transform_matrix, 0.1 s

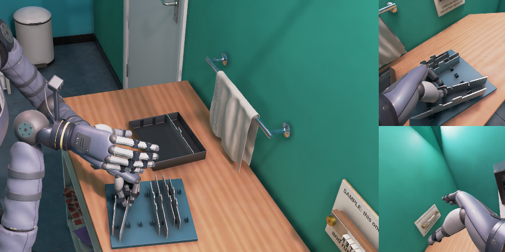R 497 -332 536, 88 35 -33, 45 -85 29, 96, tips 15 -12 123, 21 106 124, 4 106 125, -13 107 122, -28 104 102. L 475 -34 55, 2 -30 -95, -100 0 -2, 0, tips 15 -40 124, 17 -52 126, 7 -44 69, -10 -40 60, -21 -39 55. Base. Camera 476 -1192 1227, 11 79 -60, 99 -8 8
right matrix: 0.182 0.445 0.877 0.497 0.406 -0.846 0.345 -0.332 0.896 0.293 -0.335 0.536; gripper: 0.096; thumb: 0.015 -0.012 0.123; index: 0.021 0.106 0.124; middle: 0.004 0.106 0.125; ring: -0.013 0.107 0.122; little: -0.028 0.104 0.102
left matrix: -0.003 -1.000 0.019 0.475 -0.954 -0.003 -0.301 -0.034 0.301 -0.019 -0.954 0.055; gripper: 0.000; thumb: 0.015 -0.040 0.124; index: 0.017 -0.052 0.126; middle: 0.007 -0.044 0.069; ring: -0.010 -0.040 0.060; little: -0.021 -0.039 0.055
base: 0.000 0.000 0.000

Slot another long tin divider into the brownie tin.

left matrix: -0.003 -1.000 0.019 0.475 -0.954 -0.003 -0.301 -0.034 0.301 -0.019 -0.953 0.062; thumb: 0.016 -0.050 0.121; index: 0.018 -0.042 0.122; middle: 0.007 -0.044 0.067; ring: -0.010 -0.040 0.058; little: -0.021 -0.039 0.053
base: 0.000 0.000 0.001
